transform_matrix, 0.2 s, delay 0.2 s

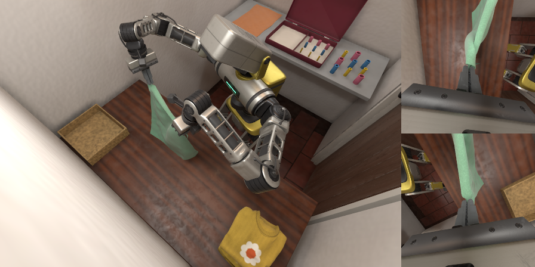R 412 -182 1150, -7 22 -97, 99 11 -5, 2. L 394 113 1151, 11 -23 -97, -98 -18 -7, 2. Base. Camera 554 479 1811, -27 -43 -86, -87 48 3
right matrix: -0.092 0.993 -0.073 0.412 0.970 0.106 0.219 -0.182 0.226 -0.050 -0.973 1.150; gripper: 0.002
left matrix: 0.161 -0.981 0.112 0.394 -0.957 -0.183 -0.226 0.113 0.242 -0.071 -0.968 1.151; gripper: 0.002
base: 0.000 0.000 0.000

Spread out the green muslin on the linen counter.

right matrix: -0.064 0.996 -0.062 0.411 0.962 0.078 0.262 -0.171 0.265 -0.043 -0.963 1.199; gripper: 0.000
left matrix: 0.112 -0.983 0.145 0.391 -0.962 -0.144 -0.230 0.132 0.247 -0.113 -0.962 1.200; gripper: 0.000
